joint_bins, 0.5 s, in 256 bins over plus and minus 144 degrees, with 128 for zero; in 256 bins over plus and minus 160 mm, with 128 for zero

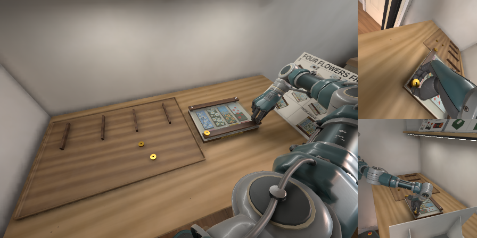R joints 65 96 -86 51 133 -99 -129, 248 -645 67, -1 0 -100, 15 99 -1, 18, tips 14 29 124, 23 62 125, 5 62 125, -10 43 56, -22 42 51. Torso joints 636. Base. Head -38 46. Camera 115 -56 558, 55 -42 -72, -61 -79 0

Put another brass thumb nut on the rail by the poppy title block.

144 146 117 154 123 164 181 8 128 128 128 128 128 128 128 128 128 128 128 128 128 128 128 125 128 128 128 128 128
